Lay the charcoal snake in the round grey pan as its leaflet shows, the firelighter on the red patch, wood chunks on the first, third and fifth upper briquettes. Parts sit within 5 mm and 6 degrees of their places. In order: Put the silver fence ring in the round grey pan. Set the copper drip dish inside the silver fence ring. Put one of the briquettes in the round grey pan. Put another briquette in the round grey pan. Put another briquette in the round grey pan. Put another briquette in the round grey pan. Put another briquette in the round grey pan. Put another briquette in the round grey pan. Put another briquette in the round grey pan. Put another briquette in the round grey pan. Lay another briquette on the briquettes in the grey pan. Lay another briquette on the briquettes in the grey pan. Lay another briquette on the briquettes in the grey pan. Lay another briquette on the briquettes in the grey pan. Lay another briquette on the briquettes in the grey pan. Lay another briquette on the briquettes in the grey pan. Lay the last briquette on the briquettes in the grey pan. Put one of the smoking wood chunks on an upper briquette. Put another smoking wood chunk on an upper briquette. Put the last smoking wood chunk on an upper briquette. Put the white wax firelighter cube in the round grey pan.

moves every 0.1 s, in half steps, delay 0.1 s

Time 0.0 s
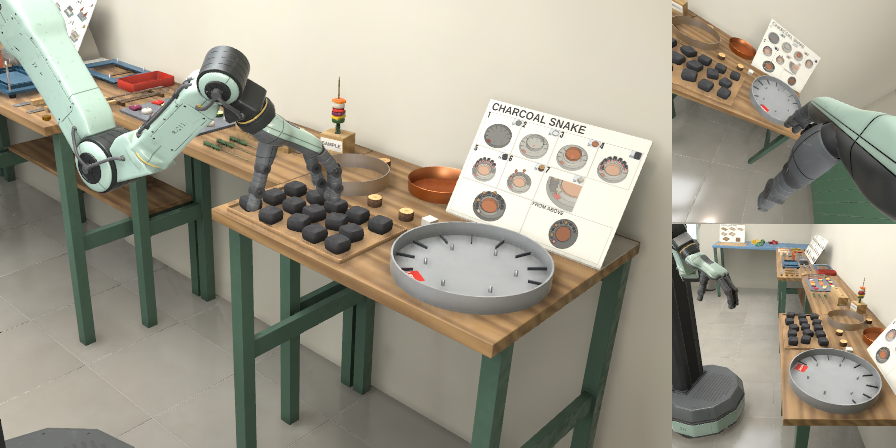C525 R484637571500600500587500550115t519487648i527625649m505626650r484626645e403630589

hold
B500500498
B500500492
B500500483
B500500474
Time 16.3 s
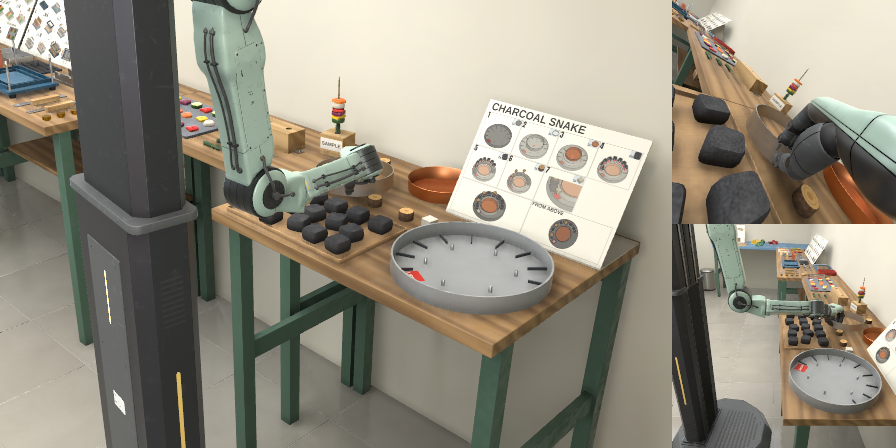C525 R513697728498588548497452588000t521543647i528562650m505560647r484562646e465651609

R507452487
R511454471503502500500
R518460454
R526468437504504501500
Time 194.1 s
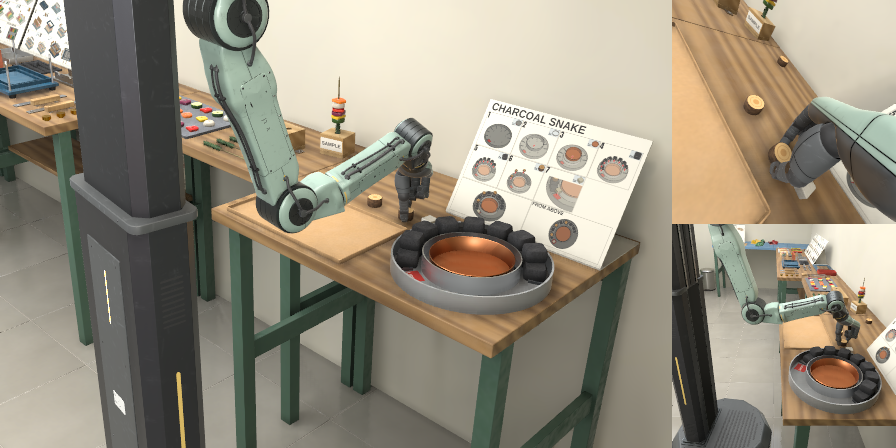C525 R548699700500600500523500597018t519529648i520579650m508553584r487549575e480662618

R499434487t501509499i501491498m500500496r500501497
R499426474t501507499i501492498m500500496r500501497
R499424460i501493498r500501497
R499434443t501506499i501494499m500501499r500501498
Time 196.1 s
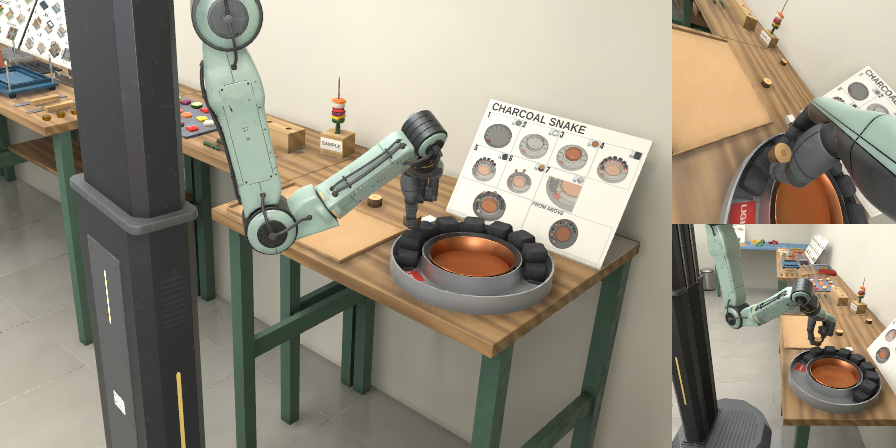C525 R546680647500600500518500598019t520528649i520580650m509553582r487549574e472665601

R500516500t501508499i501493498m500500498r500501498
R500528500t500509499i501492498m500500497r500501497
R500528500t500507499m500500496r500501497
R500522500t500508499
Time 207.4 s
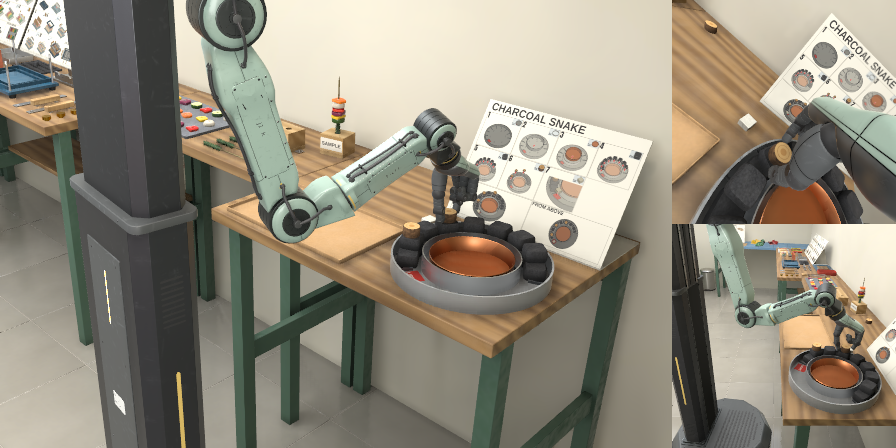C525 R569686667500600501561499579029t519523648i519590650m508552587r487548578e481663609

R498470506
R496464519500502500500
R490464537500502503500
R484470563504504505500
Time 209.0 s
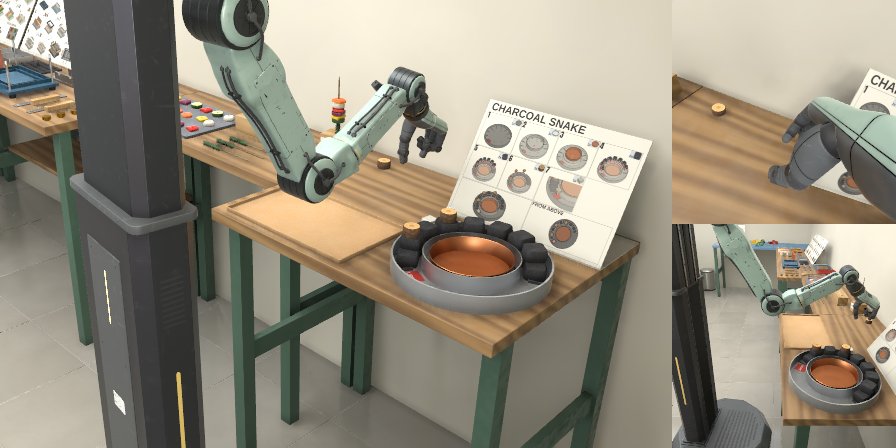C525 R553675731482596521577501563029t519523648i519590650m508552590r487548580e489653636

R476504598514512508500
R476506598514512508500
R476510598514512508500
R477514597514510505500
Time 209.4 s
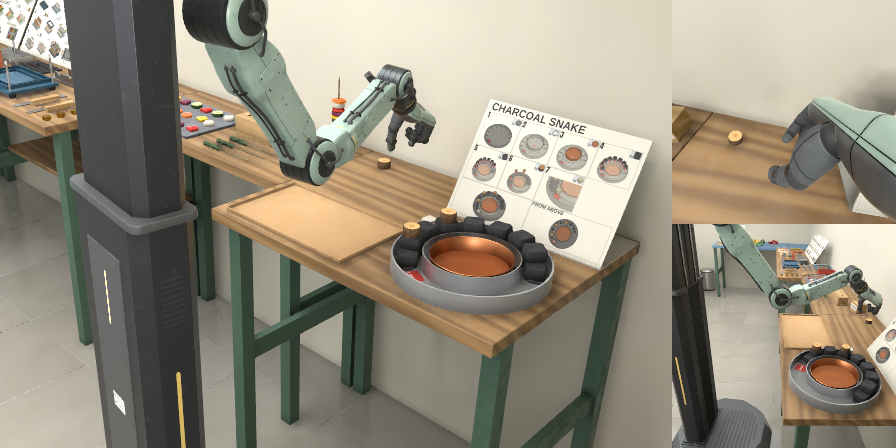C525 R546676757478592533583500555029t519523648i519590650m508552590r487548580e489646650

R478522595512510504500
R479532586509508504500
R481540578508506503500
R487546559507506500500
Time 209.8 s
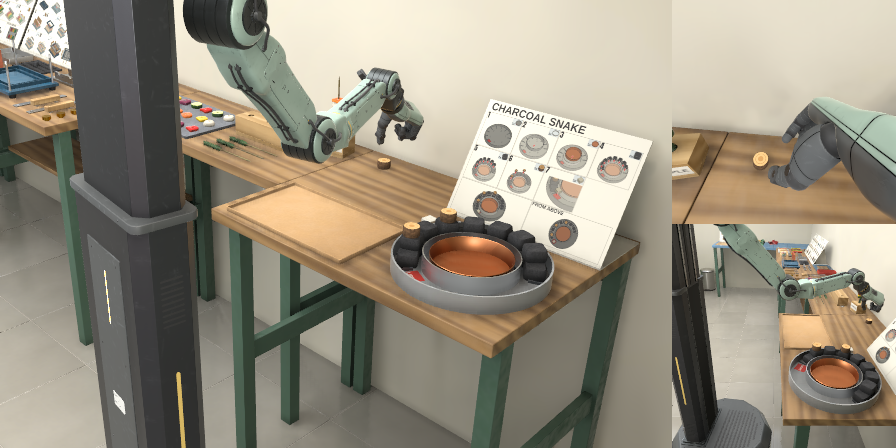C525 R542681775476588540586500551029t519523648i519590650m508552590r487548580e489639659

R492548539506504499500
R496540519504502501500
R502530504
R504516498
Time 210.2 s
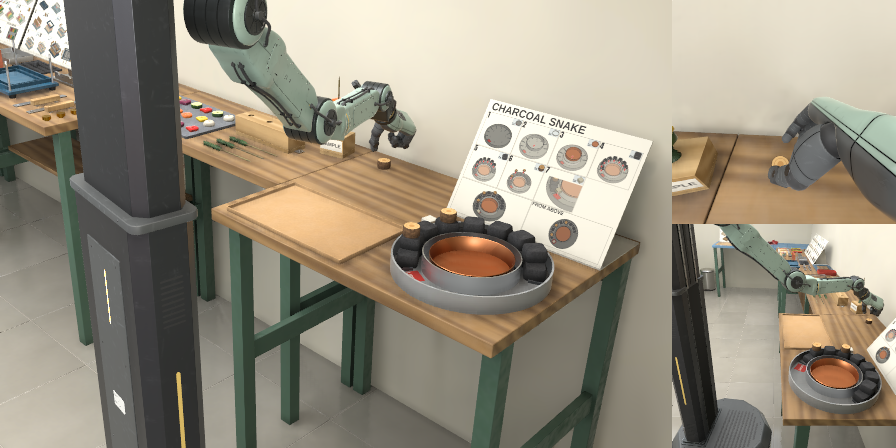C525 R539690785476587544587500549029t519523648i519590650m508552590r487548580e490633666

hold
hold
hold
R501516498t500499500i500501500
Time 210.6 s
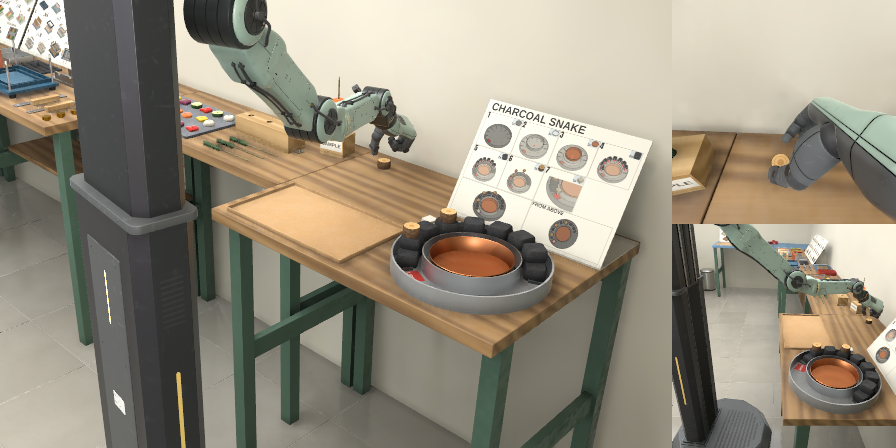C525 R539692785476586544588499548029t519523648i519590650m508552590r487548580e490633666

R500532497t500498500i500502500
R500536497
R500532500
R500526500
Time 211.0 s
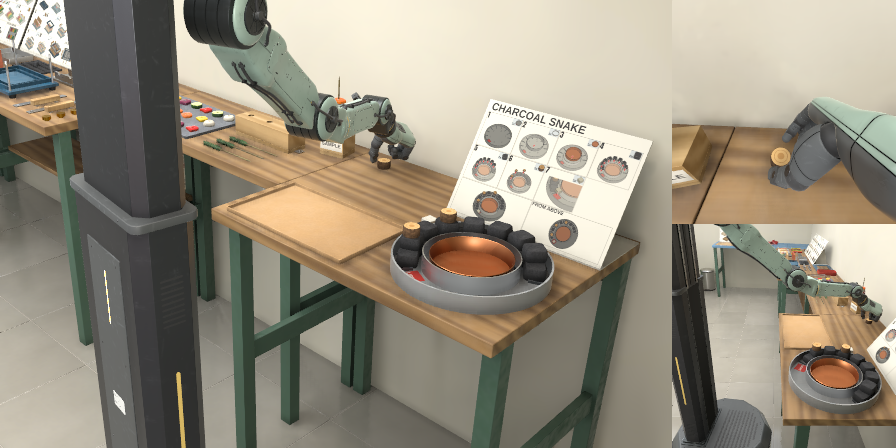C525 R539699785476587544588499548032t519521648i519591650m508552590r487548580e490632667

R501516498
R501508498
hold
hold
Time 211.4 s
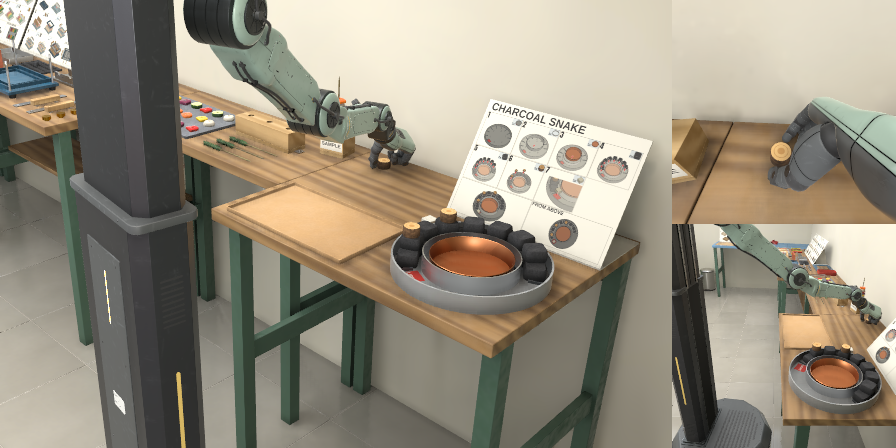C525 R539702785476586544588499548032t519521648i519592650m508552590r487548580e491630668

hold
Rt500502500i500498500
Rt500506500i500494500
Rt500509500i500491500
Rt500504500i500494500
Rt500503500i501494500
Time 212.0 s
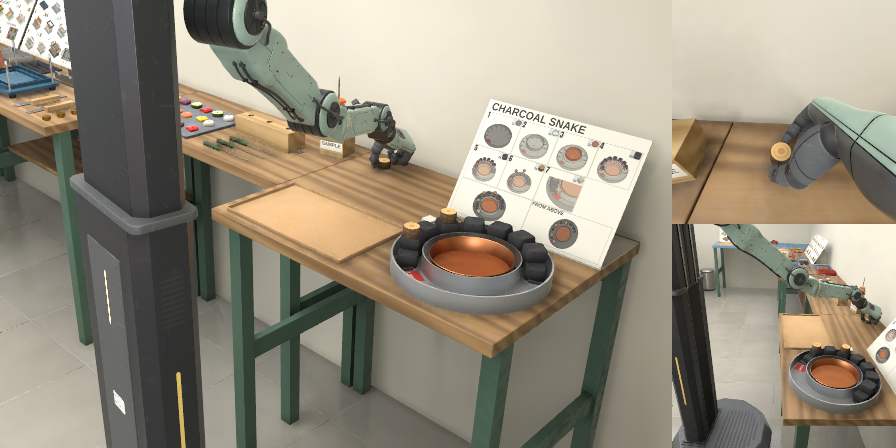C525 R539702785476587544588499548024t519526649i519586650m508552590r487548580e491630668

Rt500503500
hold
Ri500495499
Rt501512497i502485496m500500497r500500497
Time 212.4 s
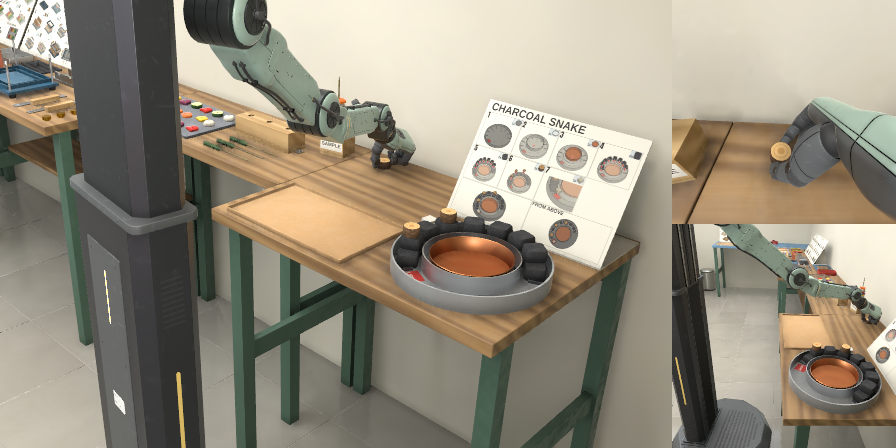C525 R539702785476587544588499548019t519529649i520582650m508552590r487548580e491630668

Rt502521494i503477493m500499496r500500496
R500496500t502519495i503481495
R500482500m500500496r500500497
R500466497t502517496i503483495m500500496r500500497
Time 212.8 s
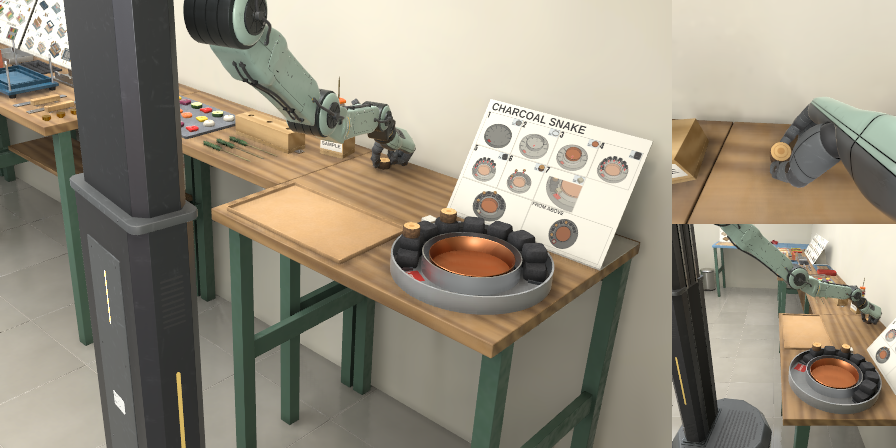C525 R539702785476587544588499548017t519530648i520580650m508551586r487548576e491630668

R503444492t501516496m500500496r500500497
R505428486499500502500t501515497i502485496m500500496r500500497
R507424473t502514497m500500496r500501497
R509428460t502514497i502486497m500500496r500501497
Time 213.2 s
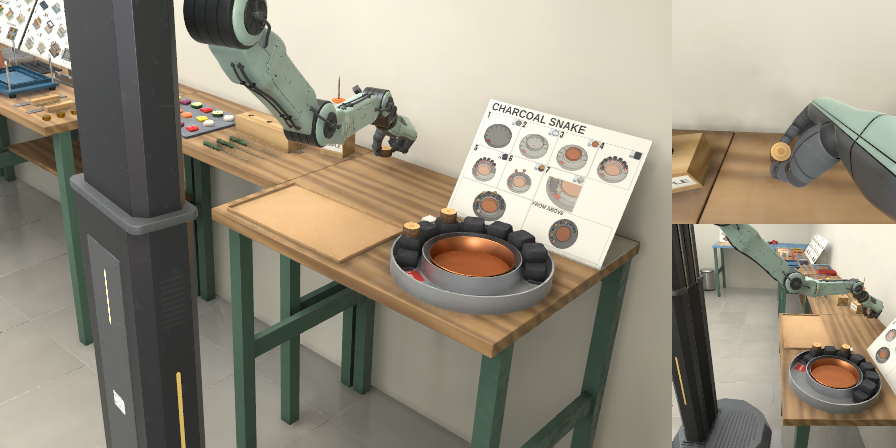C525 R540690783476587544588500548017t519530648i521580650m508551581r487549573e489635664

R513440448t502513497i502487497m500501497r500501497
R517454438
R523470428t501512497i501488497m500502499r500501498
R527482418t501511498i501489498m500502499r499502499
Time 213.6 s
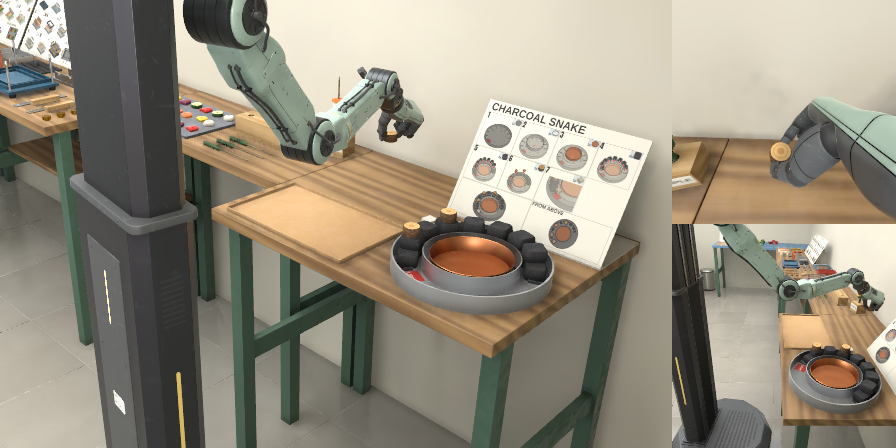C525 R543676770476587544588499548018t519530648i521580650m508553577r487550569e489644652

R531494409t501510498i501490498
R536500403r500501499
R538500399t501509498i501491497
R538500399t501508499i501492498
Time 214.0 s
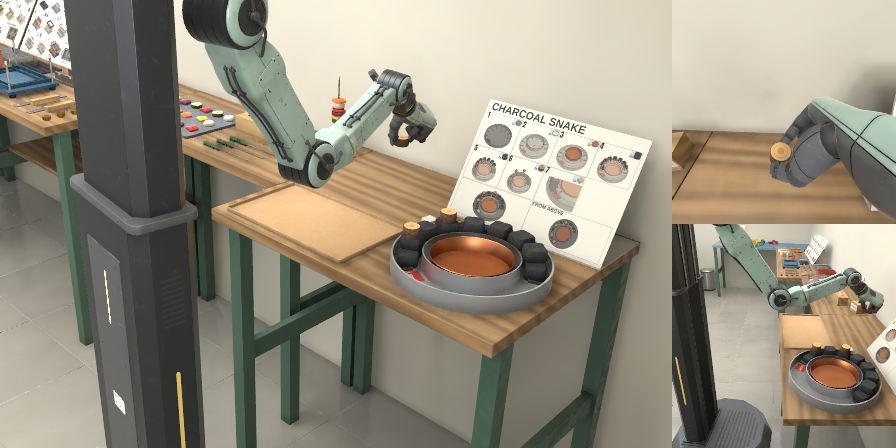C525 R550674752476587544588499548019t519530648i520580650m508554576r486552568e489650643

R540502400t501507499
R543502400498496499500t501510498i501490498
R544502401t502513497i502488497
R546502402499498502500
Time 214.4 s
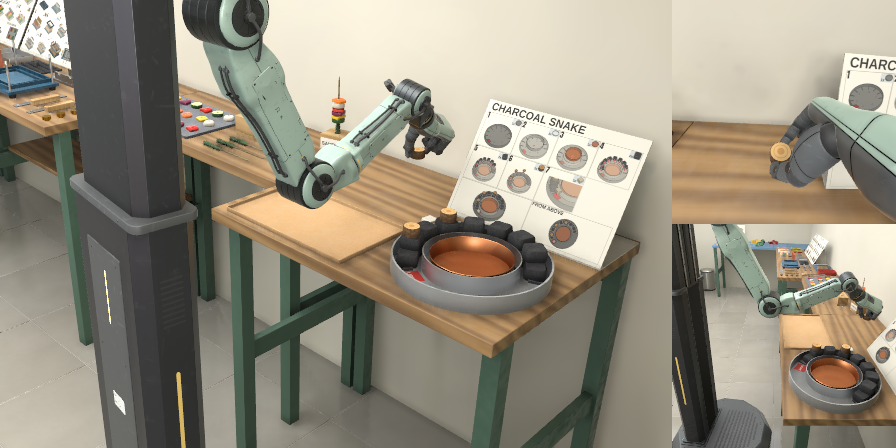C525 R558674730476587544587499549019t519529649i520580650m508554576r487552567e489655630

R548502404
R549500405
R549500405
R551500406
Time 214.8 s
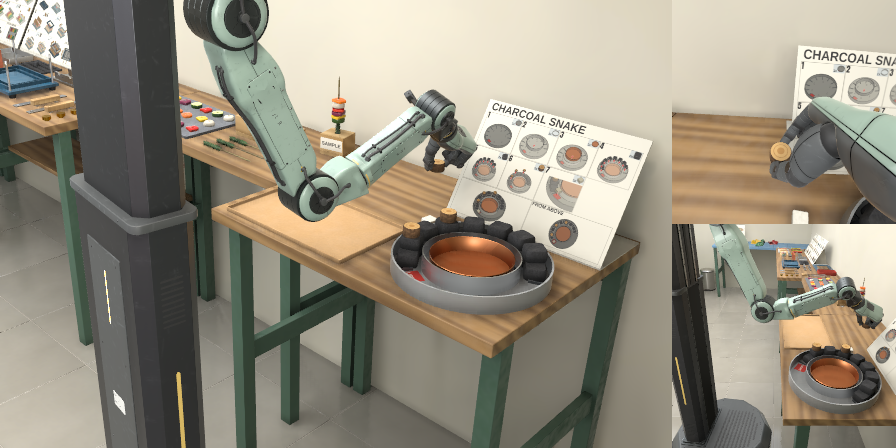C525 R570674706476587544587499550019t520530648i520580650m508554576r487552567e492658619

R552500407
R554500408
R556500409
R557500411500498500500
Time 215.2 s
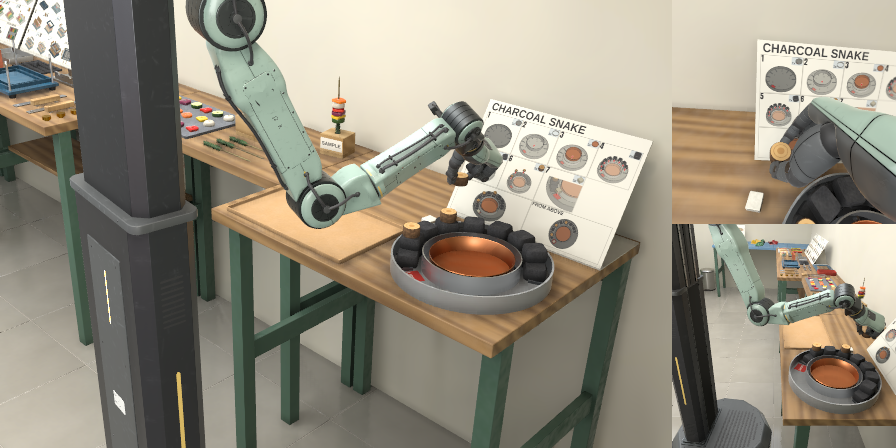C525 R580674688476587544587500550019t520530648i520580650m508554576r487552567e495657614

R555502414
R554506418
R546512432497500500500
R535518449
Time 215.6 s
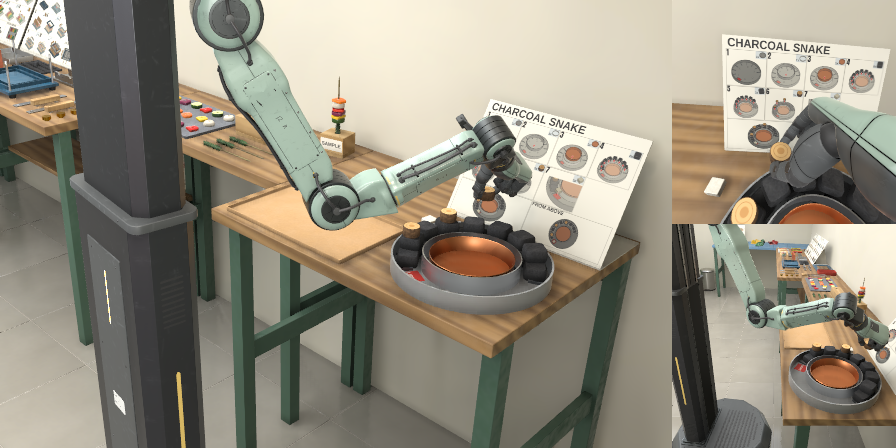C525 R592675668475586544586499551019t520530648i520580650m508554576r487552567e503654608

R519522470
R511520485
R504510495
R501502498
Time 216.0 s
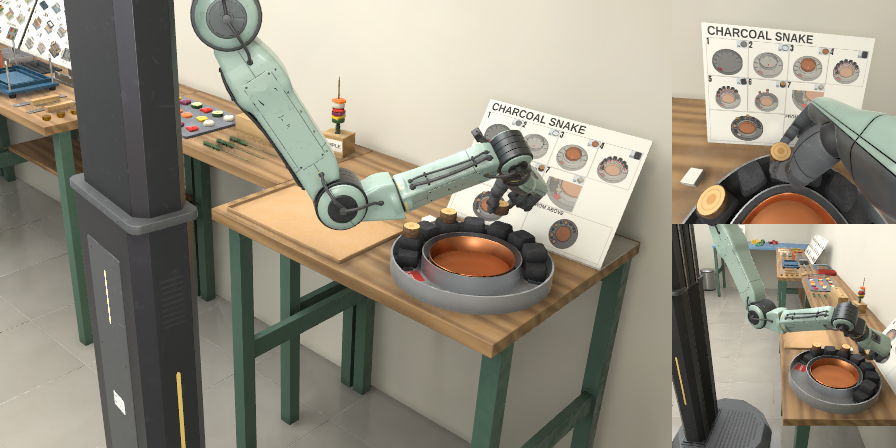C525 R598679660475587543586500551019t520530648i520580650m508554576r487552567e506653605

hold
hold
R503512502
R505522504
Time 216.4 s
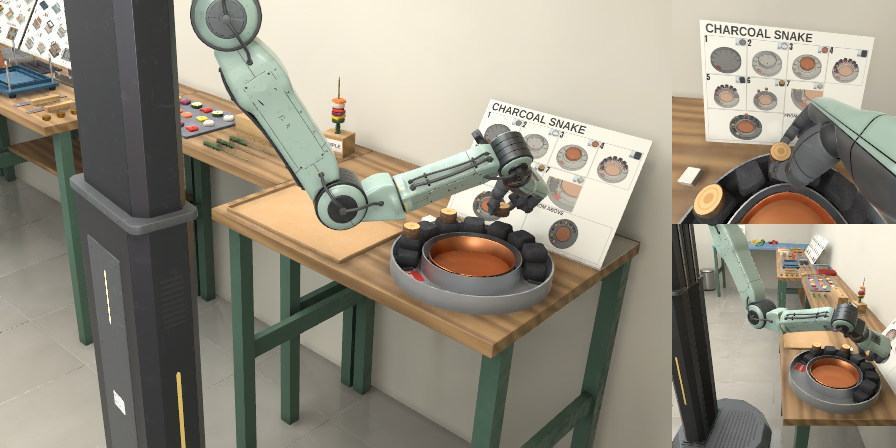C525 R598680660475587543586500550019t520530648i520580650m508554576r487552567e506653605

R503524502
R500522500
R498520499
R500512500
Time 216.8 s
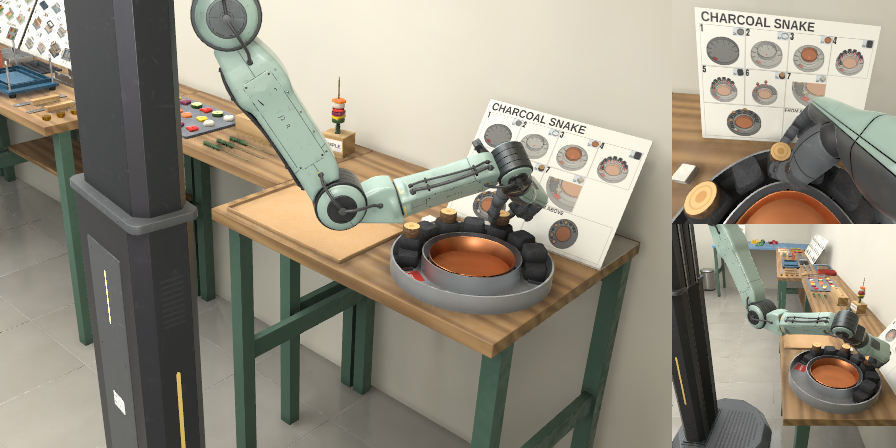C525 R599685660475587543586500551019t520530648i520580650m508554576r487552567e505653605

hold
R500502500
Rt500512497
hold
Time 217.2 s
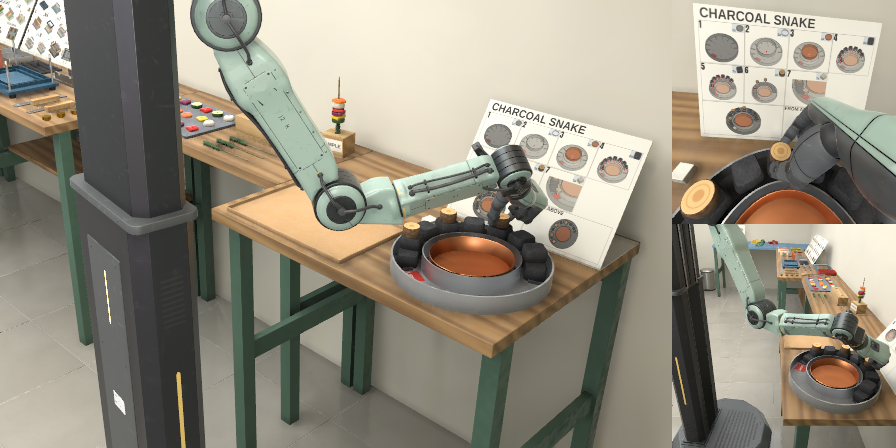C525 R599686660475587543586500550019t520530648i520580650m508554576r487552567e505653605

Rt500509498i501491498
Rt501503500i501497500
Rt501500500i500501500
Rt501499500
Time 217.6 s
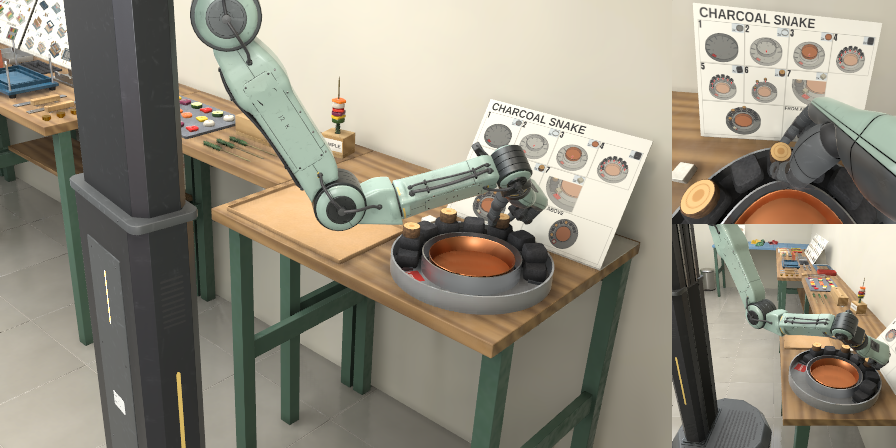C525 R599686660475587543586500550020t519529648i521581650m508554576r487552567e505653605

Ri500501500
Rt500499500
Rt500497500i499503500
Rt500493500i499507499m500499504r500499504
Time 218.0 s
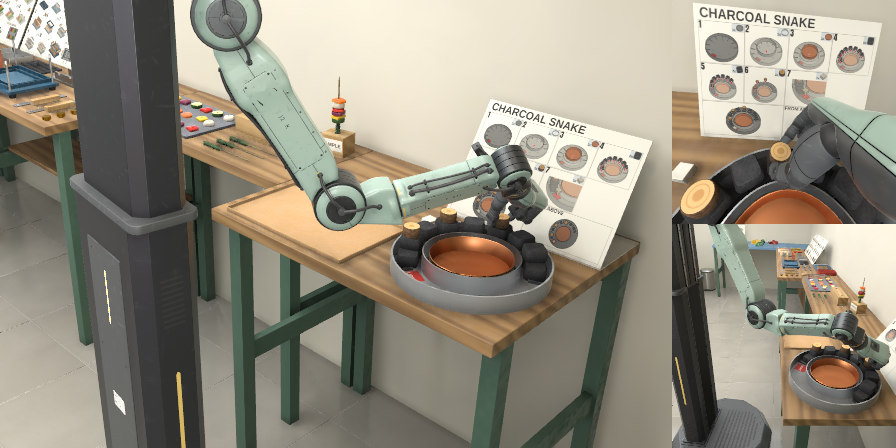C525 R599686660475587543586500550022t520528648i520583650m508554576r487552567e505653605

Rt500495500m500500507r500498506
Ri500504500m500500507r500499506
R500498500m500500507r500499507
R499486502m499499506r500499506
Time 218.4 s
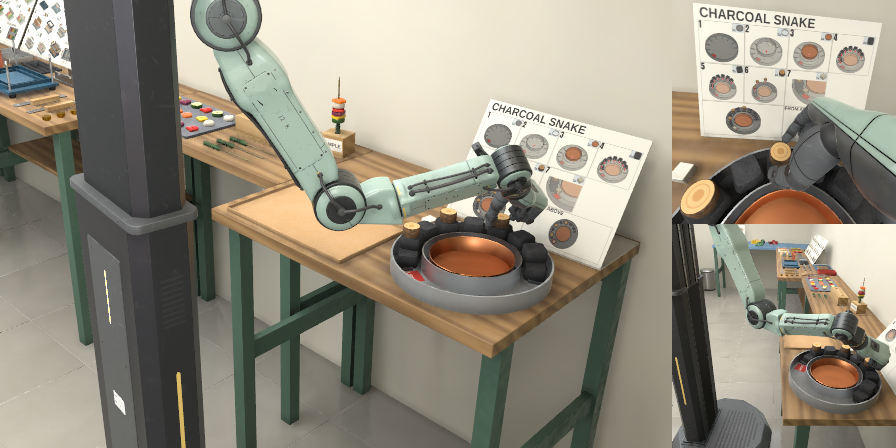C525 R599686660475587543586500550030t520522648i520589650m508554584r487550574e505653605

R498474503m499499505r500499505
R485470514495498496500m500500502r500499503
R471472526489498492500m500500502
R459478537483496490500
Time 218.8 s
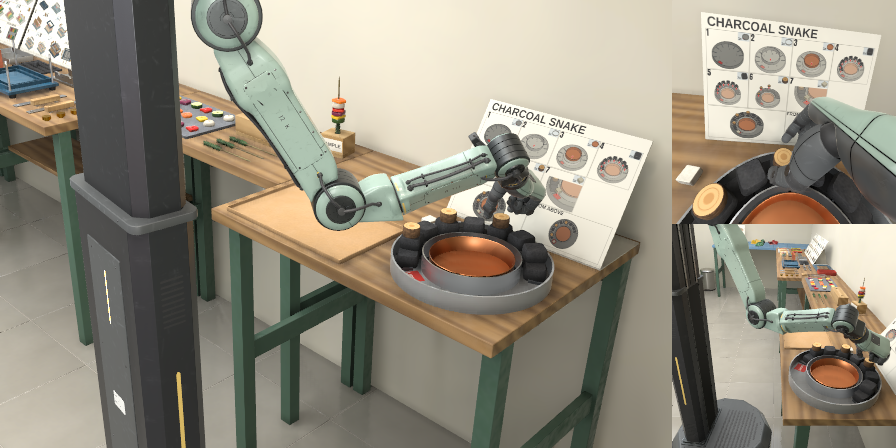C525 R597681662476588540586500551030t520522648i520590650m508553588r487549579e505654606

R451486544478494486500
R449492547473494483500
R448496544471494482500
R451498544471492482500
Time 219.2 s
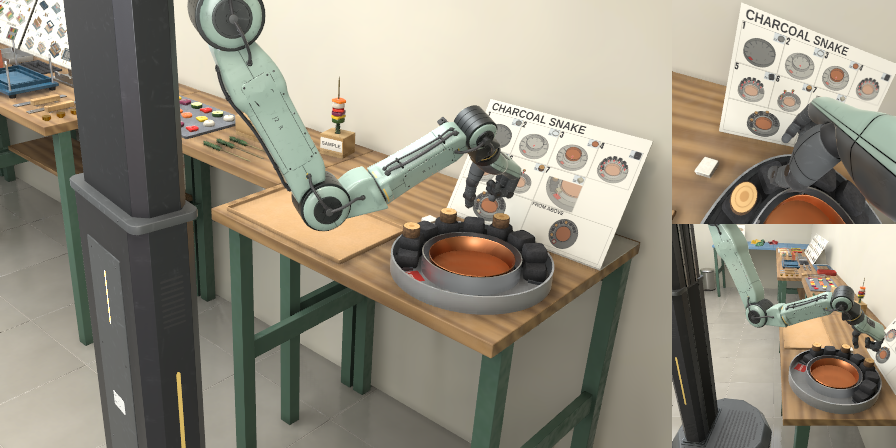C525 R586678671487596523584499554030t520522648i520590650m508553590r487548580e497657611

R451500544471492482500
R451502544471492482500
R451506544472494480500
R451510544472494480500
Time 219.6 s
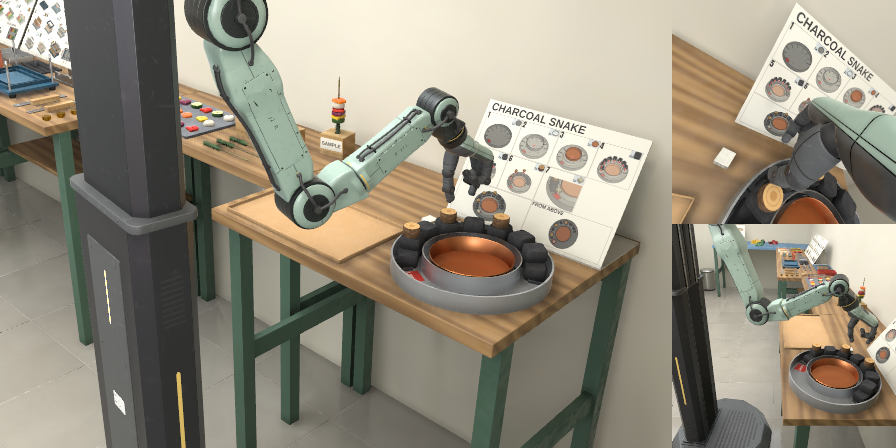C525 R576679680501600500581499559030t520522648i520590650m508553590r487548580e489659617

R448514544472492480500
R447522546474492481500
R450530545478494482500
R460540535485496487500
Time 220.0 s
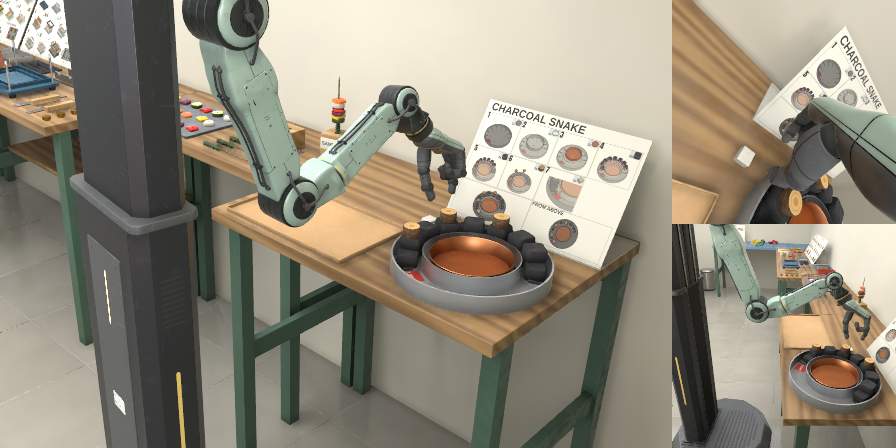C525 R565683689516597480578500563030t520522648i520590650m508553590r487548580e481661622

R471544523489498492500
R483538513495498496500
R494528505498498499500
R499514502
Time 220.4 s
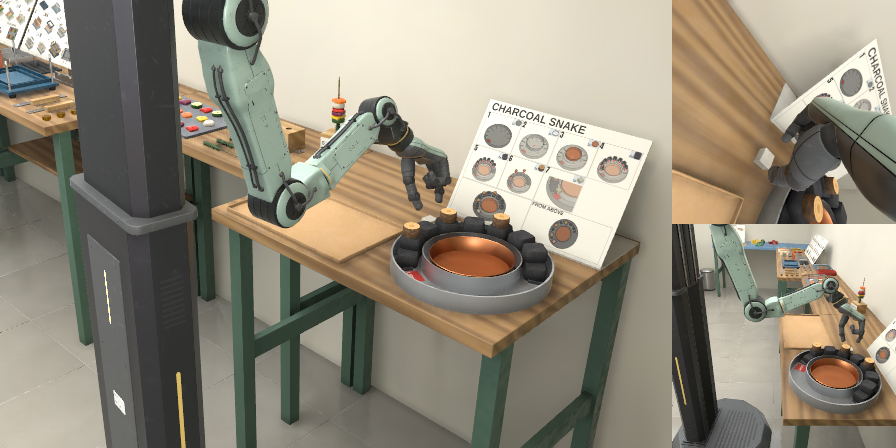C525 R560691693522594474577500564030t520522648i520590650m508553590r487548580e475662622

R500504500
hold
hold
R500514500t500503500i500497500
R498530499502500501500t500506499i500494499m500500499r500500499
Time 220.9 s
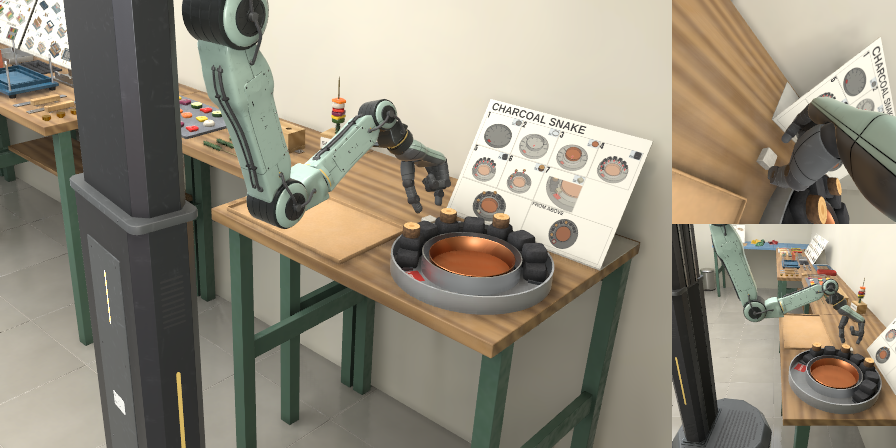C525 R560693693522594474577500564030t520522648i520590650m508553590r487548580e475662622

R498534499t500501500i500499500m500499500r500500501
R501532498t500501500i500498500m500499500r500500501
R500524500t501508499i501491499m500500498r500500498
R500516500t500500501i499500500m500501500r500500499
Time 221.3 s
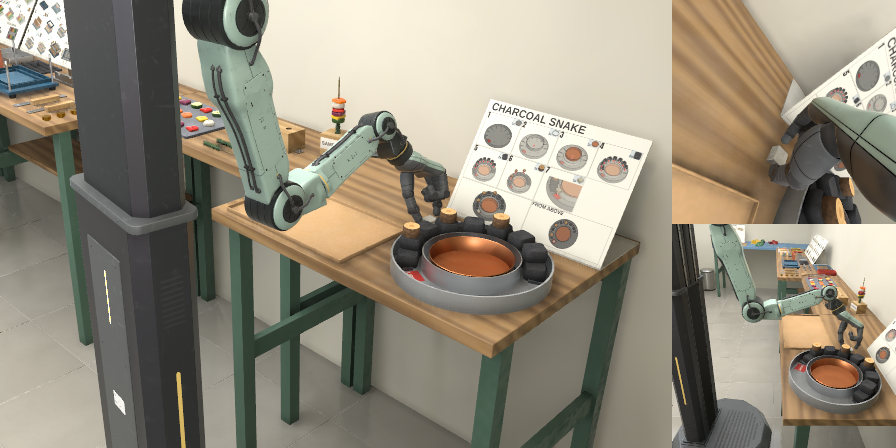C525 R560700693522594474577500564025t520525648i520586650m508552589r487548580e474662620

R500508500
Rt499496501r500500501
Rm500500501
hold
Rt500503500i500498500
Rt500507500i501495500
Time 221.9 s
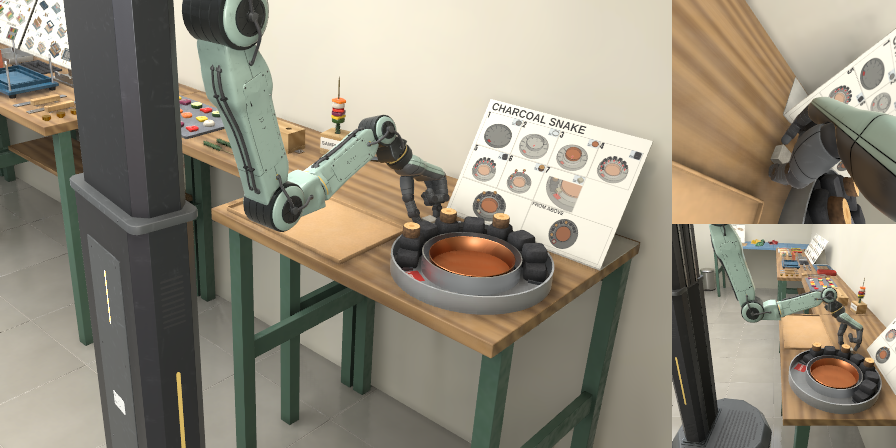C525 R560701693522594474577500564025t519526649i519586650m508553590r487548579e473663620

Ri501492500
Rt500506500i501495500
Rt500505500i500495500
Rt500505499i500495499
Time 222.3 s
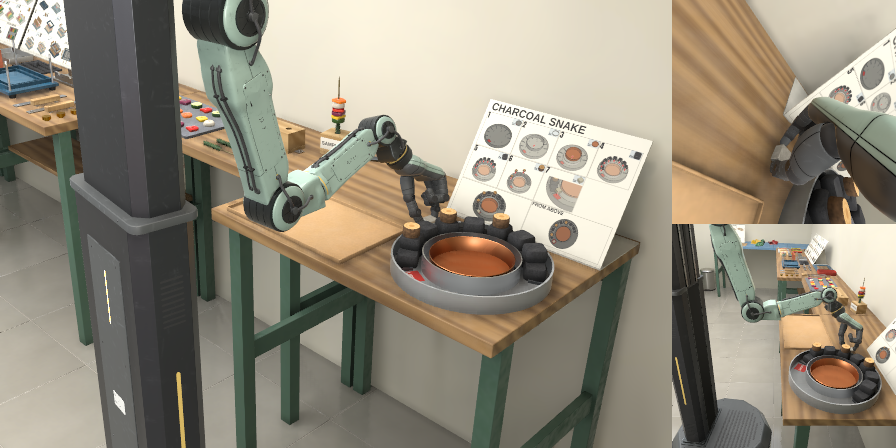C525 R560701693522594474577500564015t520533649i521580650m508553590r487548579e473663620

Rt501514496i502485496m500500497r500500497
Rt502523492i504476492m500499496r500500496
R500496500t502522493i504478493
R500482500m500500496r500500497
